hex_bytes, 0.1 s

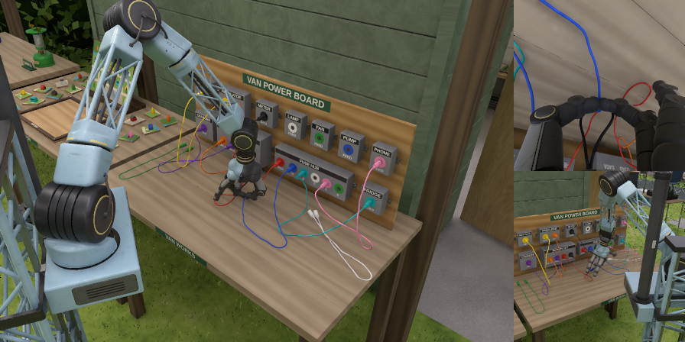R -33 929 1265, 0 99 15, -96 -5 28, 0, tips 0 -11 159, 30 99 175, 0 8 161, -30 99 175. Base. Camera 985, 0 54 84, 100 -1 0

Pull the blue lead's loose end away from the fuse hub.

7F981772D800800800FF5800800800800800800800800800800800800800800800
